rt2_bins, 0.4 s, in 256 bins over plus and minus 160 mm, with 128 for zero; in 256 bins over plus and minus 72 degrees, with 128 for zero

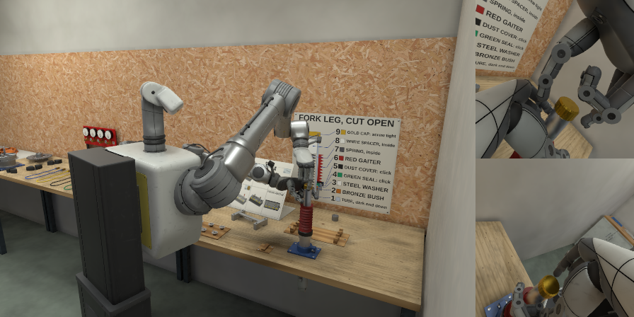R 639 -152 296, 0 -1 -100, -69 -72 1, 36, tips 13 15 134, 16 86 135, 7 47 80, -11 44 71. L 636 -166 243, -24 -88 -41, -97 26 0, 35, tips 13 -15 134, 16 -86 135, 6 -46 81, -11 -43 71. Base. Camera -460 -852 741, 69 68 -26, 70 -71 0

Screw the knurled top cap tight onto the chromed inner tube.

0 127 128 135 128 128 128 168 128 128 128 128 128 128 128 128 128 128 128 128 130 131 129 128 128 128 168 128 128 128 128 128 128 128 128 128 128 128 128 128 128 128
